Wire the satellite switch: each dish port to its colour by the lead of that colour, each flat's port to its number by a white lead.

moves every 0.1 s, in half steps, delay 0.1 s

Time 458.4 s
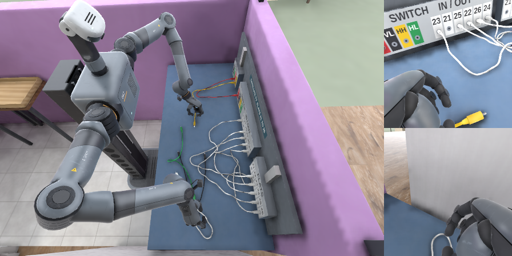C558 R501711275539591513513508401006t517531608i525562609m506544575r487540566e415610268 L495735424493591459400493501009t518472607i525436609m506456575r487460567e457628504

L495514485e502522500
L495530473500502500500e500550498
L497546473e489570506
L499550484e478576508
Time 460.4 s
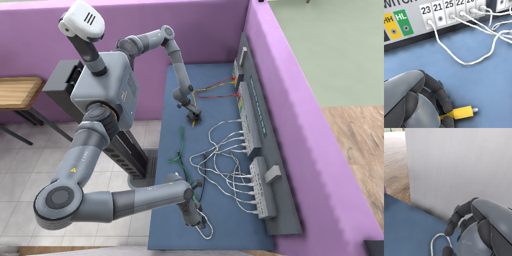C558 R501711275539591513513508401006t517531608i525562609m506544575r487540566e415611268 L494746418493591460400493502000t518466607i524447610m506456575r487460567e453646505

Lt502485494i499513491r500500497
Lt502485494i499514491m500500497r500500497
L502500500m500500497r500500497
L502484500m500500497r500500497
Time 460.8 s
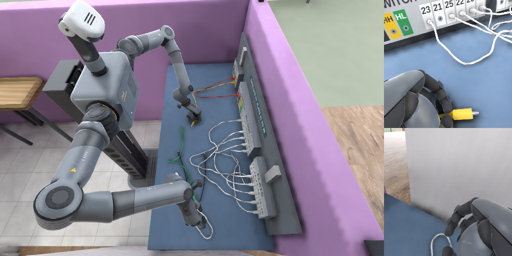C558 R501711275539591513513508401006t517531608i525562609m506544575r487540566e415611268 L493746418493591460400493502000t517464606i524448608m506456571r487460564e453646505

L504460501500498500500t502488494i499512492m500500497r500500497
L519434508500482502500t502492497i499508496m500500497r500500497
L534422516501462506500t502494498i499506497m500500497r500500497
L545432521501444508500t503493497i500507496m500500497
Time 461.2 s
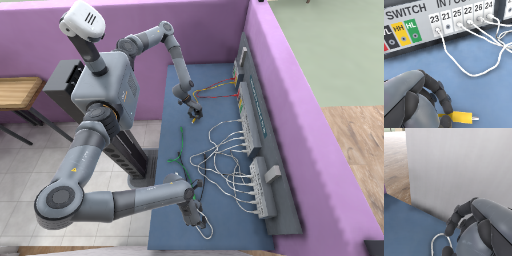C558 R501711275539591512513508401006t517531608i525562609m506544575r487540566e415611268 L497735420496591459401492492000t515464607i524449609m506456567r487460560e452641507

L551450524501432508500t503491496i499509494m500500497r500499498
L553464524501428508500t503489495i499511493
L555474522500426510500t504488494i499512492m500499498r500499499e533510474
L555480520498426510500t504486493i499513491r500499499e539512467
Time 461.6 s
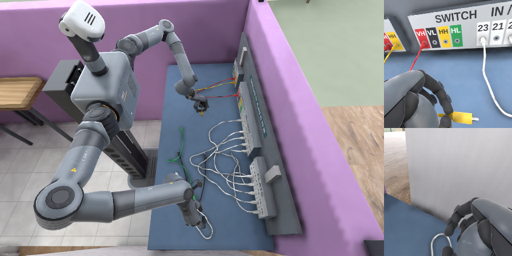C558 R501711275539591512513508401006t517531608i525562609m506544575r487540566e415611268 L508724425510591461417486446000t515464607i524449609m506456564r487459557e454638506

L557484521497426508500t505485492i499514490r500498499e539514463
L557490523497426508500
L557492521495426507500
L560494519493426507500
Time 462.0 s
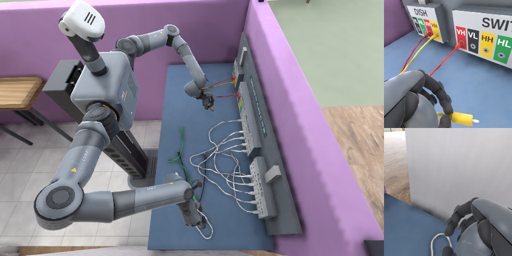C558 R501711275539591512513508401006t517531608i525562609m506544575r487540566e415610268 L520721430524591468459479411000t515463607i524449609m506455563r486457556e462641498

L561498520493426505500
L561504520493426503500
L562508518491428502500
L568514519490428500500
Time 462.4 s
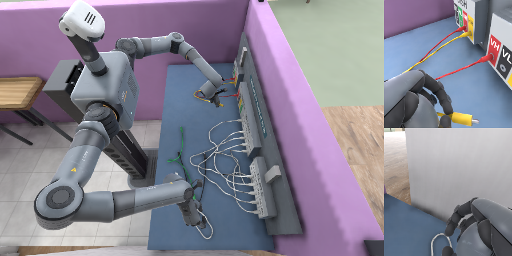C558 R501711275539591512513508401006t517531608i525562609m506544575r487540566e415610268 L534720434536591479513473405000t515463607i524449609m506455563r486457556e469647488

L570522517492432499500
L561530513494452499500
L545532510498476500500
L525520507
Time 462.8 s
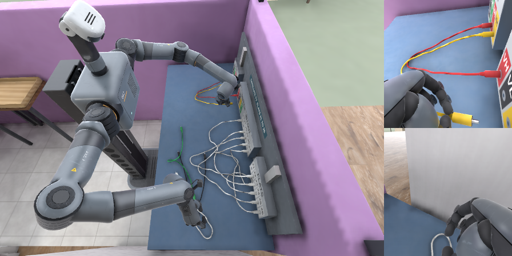C558 R501711275539591512513508401006t517531608i525562609m506544575r487540566e415610268 L548725437542590491551468420000t515463607i524449609m506455563r486457556e475652474

hold
L500500502500500498500t504487494i499512492
Lt504491497i500509495
Lt503493497i499507496
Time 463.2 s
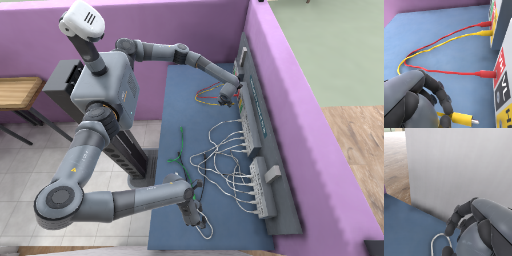C558 R501711275539591512513508401006t517531608i525562609m506544575r487540566e415610268 L550726438542590492552468421000t515463607i524449609m506455563r486457556e476653471

L498502500t504493497
L494502499t503496498i499505497m500501501r500500501 B502500500
L488502500m500501503r500501502 B505500500
L482502501 B509500500
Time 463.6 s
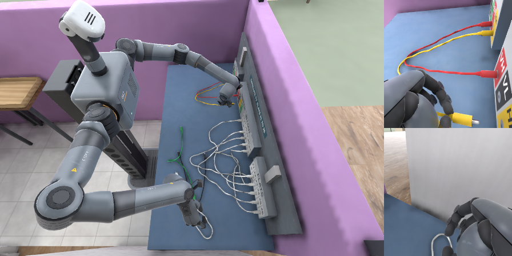C558 R501711275539591513513508401006t517531608i525562609m506544575r487540566e415610268 L549726438543590492552468421000t515464608i524449609m506455564r486457557e476653472

L479504502m500500503r500501503 B511500500
L480506500 B512500500
L480504500 B512500500
L482502499 B510500500
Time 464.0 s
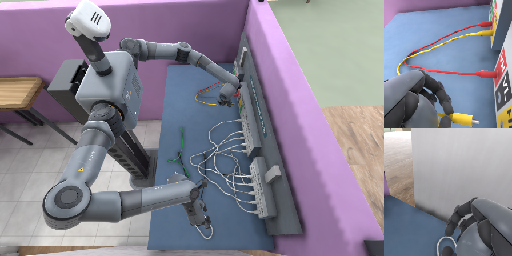C558 R506711276539591513513508401006t517531608i525562609m506544575r487540566e419610268 L550727438543590492552468421000t515464608i524449609m506456567r487458560e479653475

L488500500 B506500500
hold
L496500501
hold
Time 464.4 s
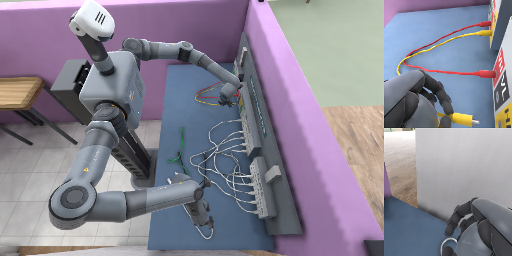C558 R509711276539591513513508401006t517531608i525562609m506544575r487540566e422610268 L550727438543590492552468421000t515464608i524449609m506456567r487458560e481653477

hold
hold
L524504500499498506500
L542504502498498510500
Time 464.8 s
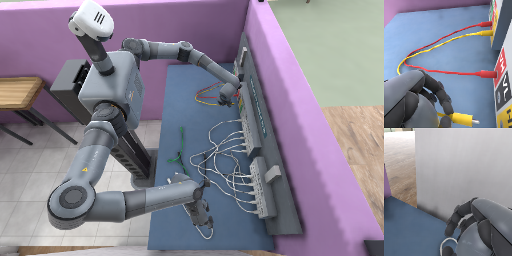C558 R508711276539591513513508401006t517531608i525562609m506544575r487540566e422610268 L550727438542590492553468421000t515464608i524449609m506456567r487458560e481653477

L535510500497498508500
L514518501m500500501r500500501
L502516500
L500508500
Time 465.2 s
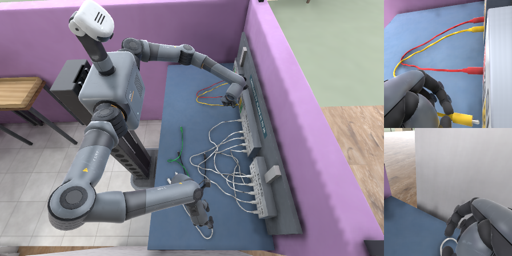C558 R509711275539591513513508401006t517531608i525562609m506544575r487540566e422610268 L556729438538592491555470422000t515464608i524449609m506456568r487458561e483654470

hold
L500502500
hold
hold
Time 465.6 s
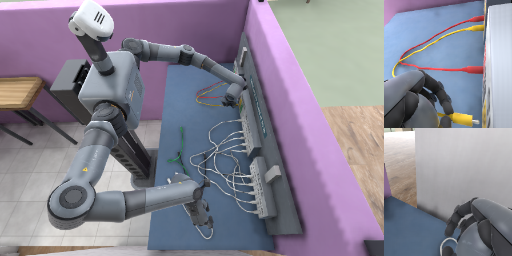C558 R508711276539591513513508401006t517531608i525562609m506544575r487540566e422610268 L556729438538592491555470422000t515464608i524449609m506456568r487458561e483654470

L502502500
L506502501
L508500499
L511500498
L513502498
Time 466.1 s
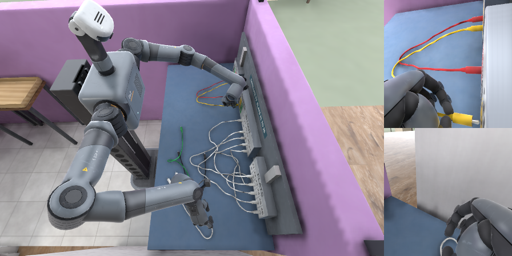C558 R508711276539591512513508401006t517531608i525562609m506544575r487540566e422610268 L557729438538592491555470422000t515464608i524449609m506456568r487458561e484654469

L512502500
L512500500501500496500
L512498500501498494500m500501501
L512496500501498494500t504495498r500501501
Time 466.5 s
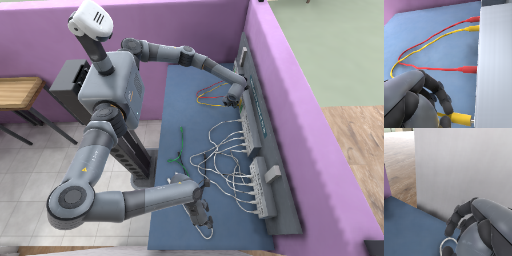C558 R508711276539591513513508401006t517531608i525562609m506544575r487540566e422610268 L558729438539592491555469422000t514464607i524449609m506456568r487458561e484654467

L512496500501498494500
Lt504494498i499507496
L510500500501500496500t504494497
Lt504493497i499508495r500500499
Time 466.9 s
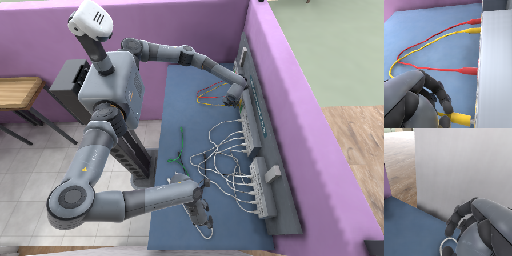C558 R508711276539591513513508401006t517531608i525562609m506544575r487540566e422610268 L559729438542591493555468423000t514463607i524448610m506457569r487459562e484653468

Lt505493497i499509495
L510502500500500500500
L513500498t505492496i499510494m500499499r500499499
L517498495
